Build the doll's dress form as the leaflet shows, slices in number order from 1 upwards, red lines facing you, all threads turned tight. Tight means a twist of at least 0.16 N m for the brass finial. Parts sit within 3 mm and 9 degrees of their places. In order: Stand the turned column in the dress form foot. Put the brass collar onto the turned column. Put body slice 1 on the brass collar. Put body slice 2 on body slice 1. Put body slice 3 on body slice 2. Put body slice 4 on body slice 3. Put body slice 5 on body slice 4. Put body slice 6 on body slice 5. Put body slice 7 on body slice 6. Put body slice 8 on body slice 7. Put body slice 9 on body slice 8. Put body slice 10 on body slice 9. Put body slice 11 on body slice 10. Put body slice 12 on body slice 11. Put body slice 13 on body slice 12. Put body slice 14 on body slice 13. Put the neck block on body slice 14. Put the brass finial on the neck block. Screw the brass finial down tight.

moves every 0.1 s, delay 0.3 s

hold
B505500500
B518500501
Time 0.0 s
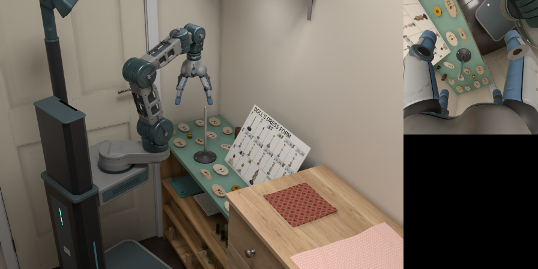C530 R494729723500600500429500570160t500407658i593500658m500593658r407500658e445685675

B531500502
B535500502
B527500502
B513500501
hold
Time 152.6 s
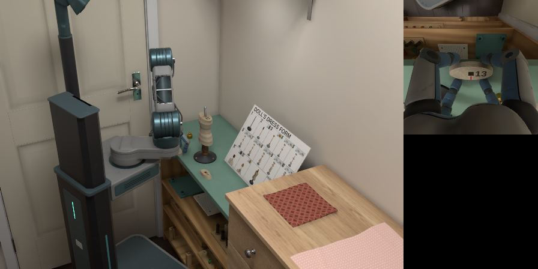C530 R472823765519598509531485594056t500463658i537500657m500539658r460500658e460694730

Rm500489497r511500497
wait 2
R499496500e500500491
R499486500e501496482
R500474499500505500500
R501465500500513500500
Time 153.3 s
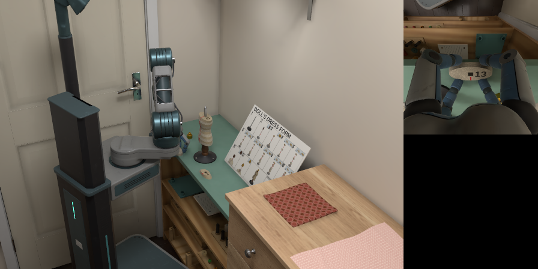C530 R472823765519598509531485594054t500464656i536500657m500537657r462500657e460694728

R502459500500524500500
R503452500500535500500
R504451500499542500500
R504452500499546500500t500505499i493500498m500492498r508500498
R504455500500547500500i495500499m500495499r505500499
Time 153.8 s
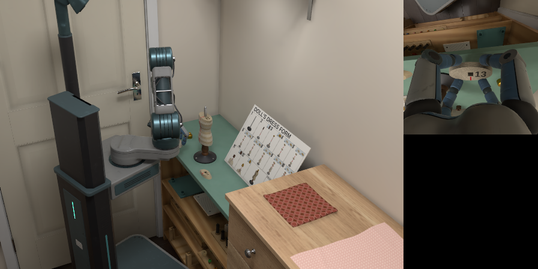C530 R472807765521598505553485584052t500465656i535500656m500536656r464500656e462687715

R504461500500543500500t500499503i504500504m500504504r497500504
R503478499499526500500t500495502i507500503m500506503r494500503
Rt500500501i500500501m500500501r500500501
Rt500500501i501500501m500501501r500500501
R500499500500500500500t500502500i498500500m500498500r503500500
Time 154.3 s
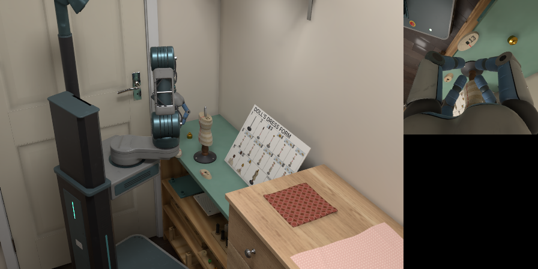C530 R474784764517598490596485524038t500470656i527500655m500527656r472500656e464685709

R500496500t500498500i502500500m500502500r498500500
R500494499500498500500t500491501i510500501m500510501r490500501
R499508499500490500500t500487501i515500501m500516501r484500501
R498527498500480500500t500489501i514500501m500514501r486500501
R497540497500469500500t500494500
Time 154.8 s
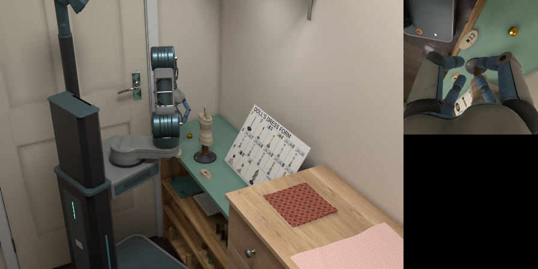C530 R474783764517598489597486521042t500468657i529500656m500529657r471500657e464684708

R497544497500462500500
R497544496500461500500
R497542496500465500500
R497535497501474500500
R498528498501484500500
